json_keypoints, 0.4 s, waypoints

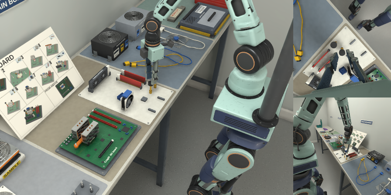R 429 12 95, 0 0 -100, -86 51 0, 34. Base. Camera -66 1013 1008, 34 -65 -68, -88 -47 2
{"arm": {"points": [429.0, 12.0, 215.2, 452.1, -1.4, 95.2, 406.0, 26.1, 95.2]}, "base": [0.0, 0.0, 0.000]}

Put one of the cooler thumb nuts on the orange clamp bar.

{"arm": {"points": [429.1, 12.8, 196.5, 452.1, -1.2, 76.6, 406.1, 26.4, 76.5]}, "base": [-0.1, 0.1, 0.000]}
